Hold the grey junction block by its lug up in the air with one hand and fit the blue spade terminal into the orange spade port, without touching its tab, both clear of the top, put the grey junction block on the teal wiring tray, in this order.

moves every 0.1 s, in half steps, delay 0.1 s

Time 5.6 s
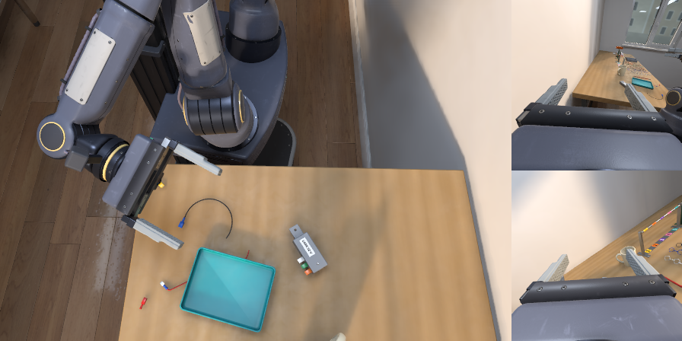C567 R477629288587507452452532418110e467587370 L576636406509507401400498491110e506590482

hold
R503502499499496502500 L497500496
R509506500499490506500 L496502491501502498495
R518516500495480513500 L489504481502504496500
R528524503493470521500 L485508472502504496492
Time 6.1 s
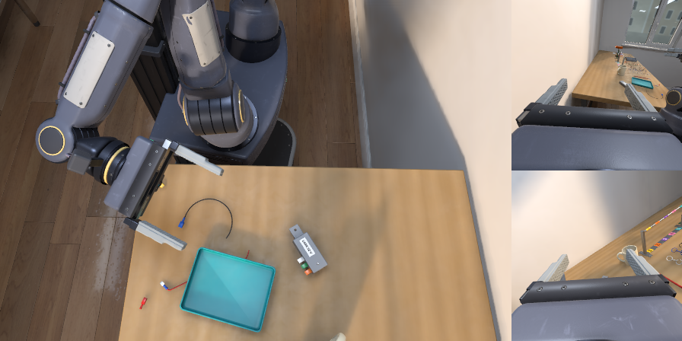C567 R478630288589510456455530416110e466587369 L575636404508507401400499491107e506590482

R537532503493460528500 L480512460503504495500
R541538503492452532500 L476516454504506493500
R544542502489446535500 L474516451504508493500
R543542504487446534500 L474516451504508493495
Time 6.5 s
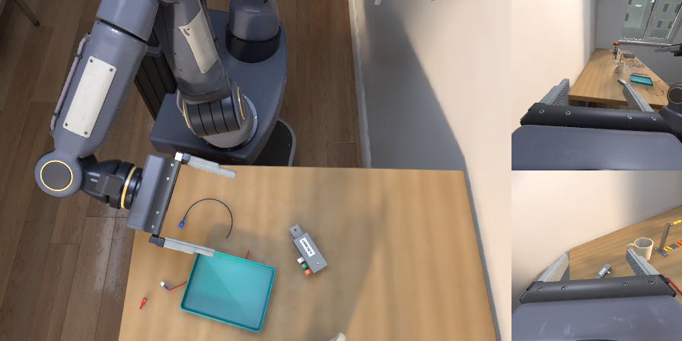C567 R486638288595527484479518404110e463586361 L571639396505509401400503495102e508591481

R542542506486444531500 L474516451504508493500
R538540504486444527500 L476516451504508493500
R537538503485442524500 L476516451504508493500
R537538503485440521486 L476514451504508493495
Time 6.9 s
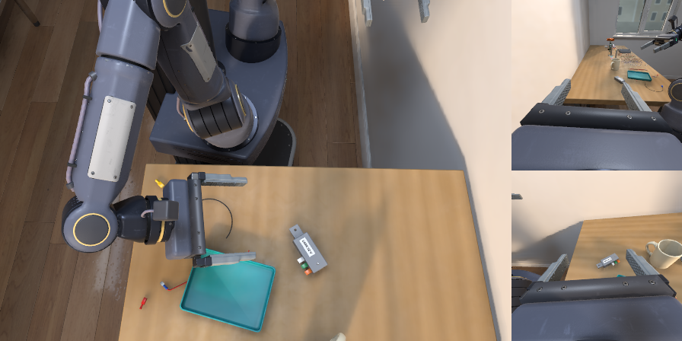C567 R494646289586547518517507402110e462586349 L566642385499512401400508502097e512591480

R537538503483440520500 L473514452504508493500
R536538500482442518472 L473516452504506493500
R534536499481440515500 L473516452504506493500
R532536499483438511463 L474516451504508493495
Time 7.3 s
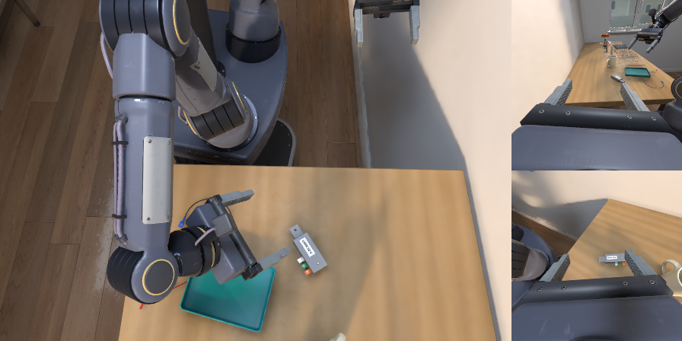C567 R502655289564562545557500418098e463588337 L560646375495514401401513507092e517591477

R530536499484440510500 L476514454504508493500
R530536498482438509490 L475514453504508493500
R533536497483436507500 L473516452504508493500
R531534496484438505500 L475516453504508493495
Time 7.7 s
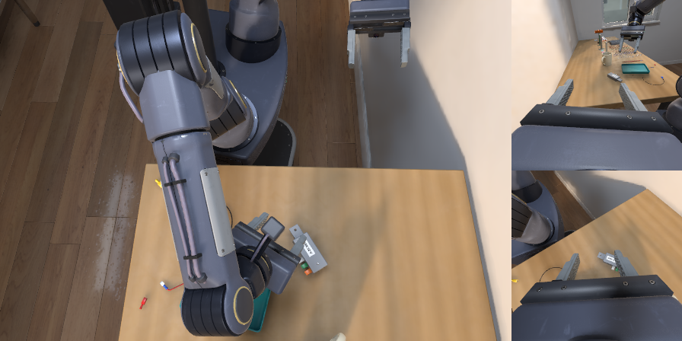C567 R509662288535572559587497452066e469591325 L555649364490518402403518513087e523592473

R531534496484438505500 L475516453502506492500
R530534493485438503500 L475514453502506492500
R531534491486438502500 L475514453503508495500
R532536490484436501500 L473514452504508493495
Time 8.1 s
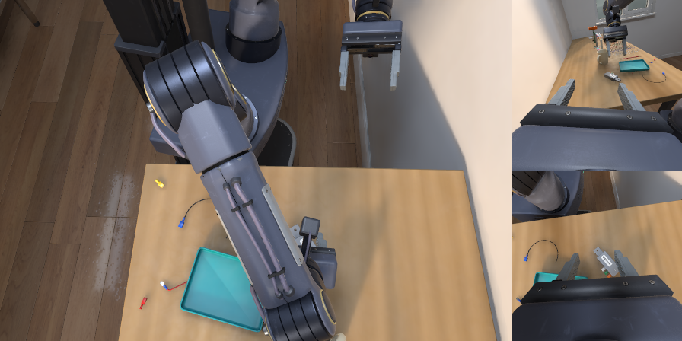C567 R516670286505579560600498496066e477595316 L550653354486520403404523519082e530593467

R531538491485438499500 L472516454504508493500
R528542494489444499500 L474514455504508493500
R521548498491456500500 L475514458504506493500
R513552500491468500500 L477512461503506495500
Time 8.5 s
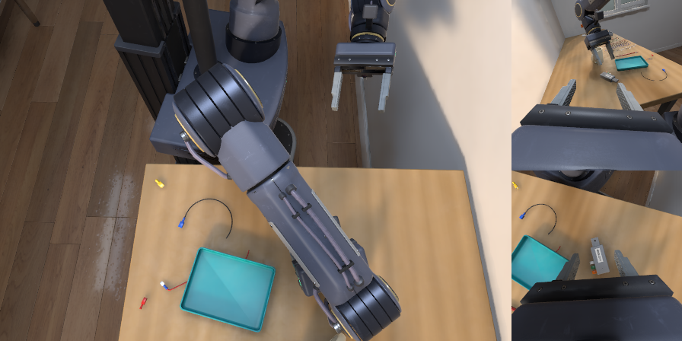C567 R523679284481585550592499538066e485599311 L545656343481524405407527525077e536595460

R504544505494480499500 L482510473502504496500
R501534507 L489504483500502496500
R497520505 L493502492
R496508503
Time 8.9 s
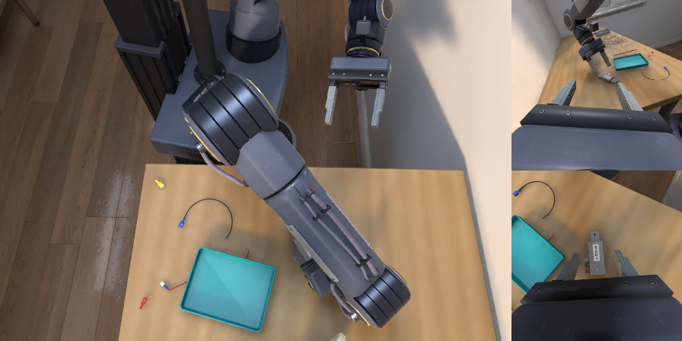C567 R524688285475586544587500549066e489601309 L542658337480525405409529528077e539596454

R499500502500500500500
hold
hold
hold
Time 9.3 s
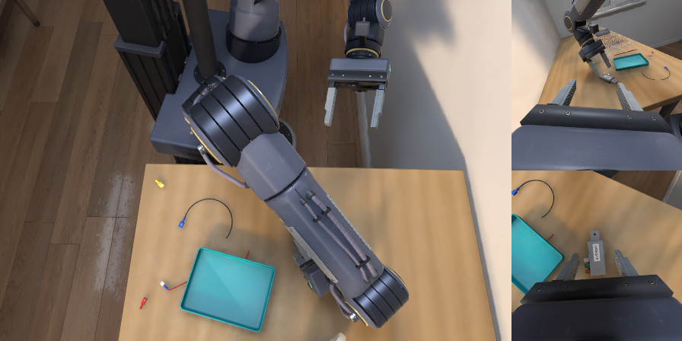C567 R524688285475586545587500549066e490601308 L542658337480525405409530528077e539596454

hold
R497496505 L497496505
hold
R498496504 L498498504500502500500
hold
L499498502500500500500
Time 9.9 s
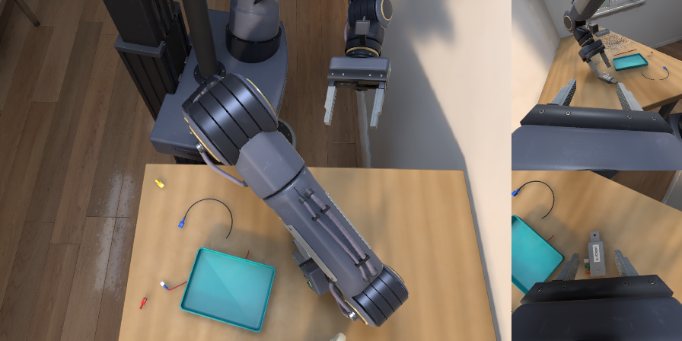C567 R524688285475586544587500549066e489601309 L542658337479526406409529528077e539596454

R498500504
R495504504e494502495 L496498503
R495510506500500500497
R491518509
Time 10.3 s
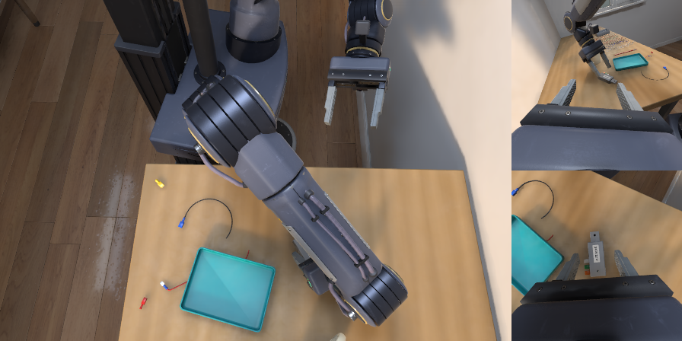C567 R523689285475586545587500549066e489601308 L542658337479526406409529528077e539596454

R489528512498498499500
R488532514
R491532513497498501492
R493526510
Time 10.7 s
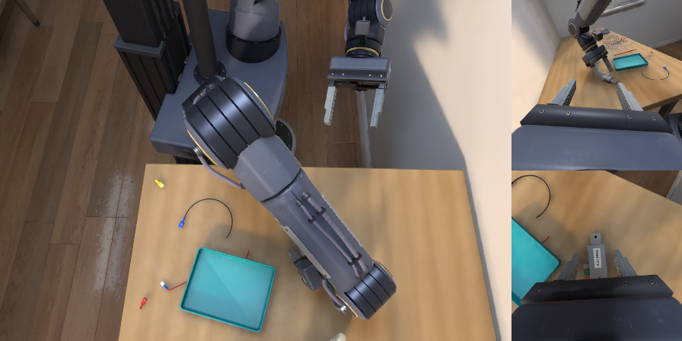C567 R521695287475586544587500550057e489602308 L542658337479526406409529528077e539596454

R494520508
R495512506
R497506505
hold
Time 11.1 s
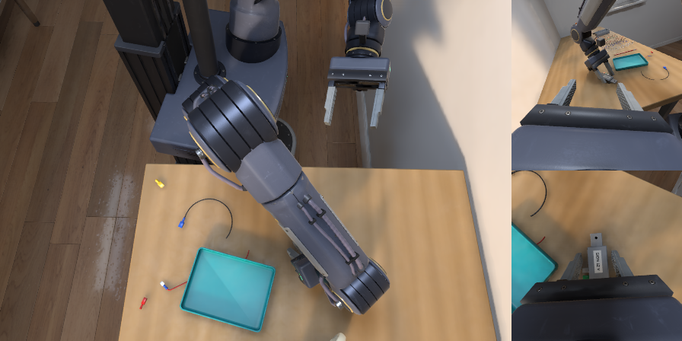C567 R520699289474586543586501550055e489602307 L542658337479526406409529528077e539596454

hold
R499498502500500500460
R499498502500500500460
R499498502500500500460
hold
R499498502500500500460
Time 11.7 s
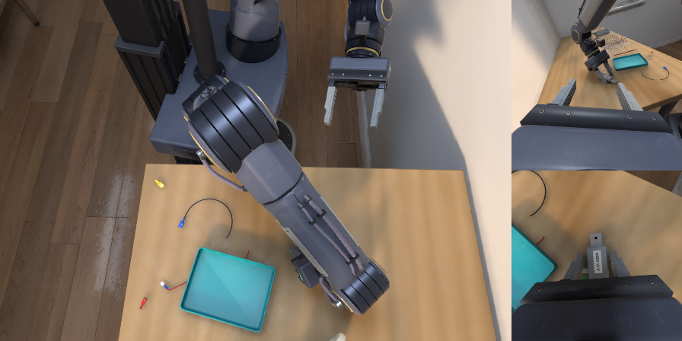C567 R521699289474586543586501550041e490602307 L542658337479526406409529528077e539596454

R499498502500500500464
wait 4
R498490504 L496500498501502498496
R498478504 L493502492501502498491
R499464502499502497500 L489504483502504496500
